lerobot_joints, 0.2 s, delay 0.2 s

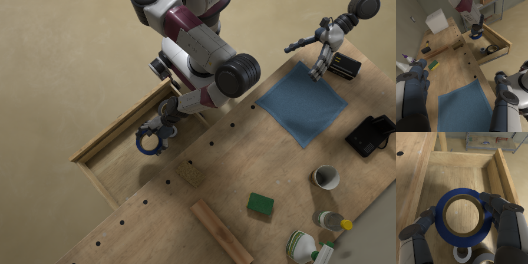R joints 97 -7 -27 126 42 28 140, 268 -522 176, -6 -72 -69, -99 -4 12, 93, tips 0 -58 145, 23 41 147, 0 53 147, -23 61 146. L joints 125 40 36 111 20 -35 -52, 462 48 435, -5 -89 -46, -87 26 -41, 126, tips 0 76 145, 23 -74 147, 0 -74 147, -23 -74 147. Torso joints 318. Camera 554 -487 1306, -16 13 -98, 66 75 -1
{"right_j1.pos": 97.5, "right_j2.pos": -7.3, "right_j3.pos": -26.9, "right_j4.pos": 126.0, "right_j5.pos": 41.5, "right_j6.pos": 28.0, "right_j7.pos": 139.6, "right_grip.pos": 74, "right_thumb_x.pos": 0.0, "right_thumb_y.pos": -57.9, "right_thumb_z.pos": 145.1, "right_index_x.pos": 23.0, "right_index_y.pos": 41.4, "right_index_z.pos": 146.9, "right_middle_x.pos": 0.0, "right_middle_y.pos": 52.9, "right_middle_z.pos": 146.6, "right_ring_x.pos": -23.0, "right_ring_y.pos": 61.1, "right_ring_z.pos": 145.7, "left_j1.pos": 124.9, "left_j2.pos": 39.5, "left_j3.pos": 35.6, "left_j4.pos": 110.8, "left_j5.pos": 19.8, "left_j6.pos": -35.4, "left_j7.pos": -51.6, "left_grip.pos": 100, "left_thumb_x.pos": 0.0, "left_thumb_y.pos": 75.8, "left_thumb_z.pos": 144.9, "left_index_x.pos": 23.0, "left_index_y.pos": -74.1, "left_index_z.pos": 146.5, "left_middle_x.pos": 0.0, "left_middle_y.pos": -74.1, "left_middle_z.pos": 146.5, "left_ring_x.pos": -23.0, "left_ring_y.pos": -74.1, "left_ring_z.pos": 146.5, "t1.pos": 318.2}

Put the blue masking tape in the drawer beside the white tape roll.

{"right_j1.pos": 85.6, "right_j2.pos": -6.5, "right_j3.pos": -19.8, "right_j4.pos": 121.0, "right_j5.pos": 53.6, "right_j6.pos": 30.0, "right_j7.pos": 142.4, "right_grip.pos": 62, "right_thumb_x.pos": 0.0, "right_thumb_y.pos": -39.9, "right_thumb_z.pos": 146.1, "right_index_x.pos": 23.0, "right_index_y.pos": 41.9, "right_index_z.pos": 146.9, "right_middle_x.pos": 0.0, "right_middle_y.pos": 41.9, "right_middle_z.pos": 146.6, "right_ring_x.pos": -23.0, "right_ring_y.pos": 37.0, "right_ring_z.pos": 146.7, "left_j1.pos": 124.8, "left_j2.pos": 39.5, "left_j3.pos": 35.7, "left_j4.pos": 110.8, "left_j5.pos": 19.8, "left_j6.pos": -35.3, "left_j7.pos": -51.7, "left_grip.pos": 100, "left_thumb_x.pos": 0.0, "left_thumb_y.pos": 75.8, "left_thumb_z.pos": 144.9, "left_index_x.pos": 23.0, "left_index_y.pos": -74.1, "left_index_z.pos": 146.5, "left_middle_x.pos": 0.0, "left_middle_y.pos": -74.1, "left_middle_z.pos": 146.5, "left_ring_x.pos": -23.0, "left_ring_y.pos": -74.1, "left_ring_z.pos": 146.5, "t1.pos": 318.7}
